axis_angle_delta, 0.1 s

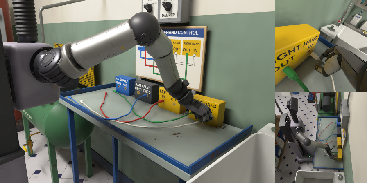R 511 -446 34, 44 0 -90, 1 -100 0, 0, tips 15 31 91, 16 47 91, 5 38 53, -8 36 47. Base. Camera -270 -772 386, 73 63 -27, 66 -75 1

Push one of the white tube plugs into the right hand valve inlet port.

position: 0.3 0.0 0.1; rotation: 0.03 -0.55 0.84 0.1; thumb: 0.1 0.5 -0.3; index: 0.1 -0.4 -0.2; middle: 0.0 0.0 0.0; ring: 0.0 0.0 0.0
